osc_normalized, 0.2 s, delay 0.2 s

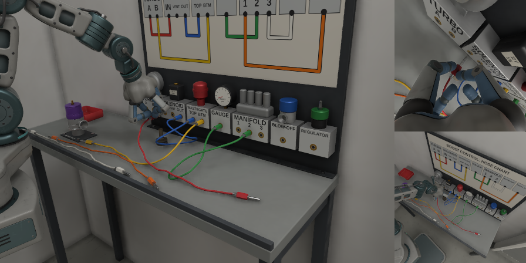R 588 131 95, 44 11 -89, 17 -98 -3, 27, tips 0 -25 161, -1 0 150, 0 20 124, -21 0 124. Base. Camera 60 -771 431, 57 74 -36, 78 -63 -5

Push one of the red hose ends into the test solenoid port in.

[0.003, 0.001, -0.001, 0.000, 0.000, 0.000, 0.85, 0.000, 0.000, 0.000, 0.000, 0.000, 0.000, 0.000, 0.000, 0.000, 0.000, 0.000, 0.000, 0.000, 0.000, 0.000]
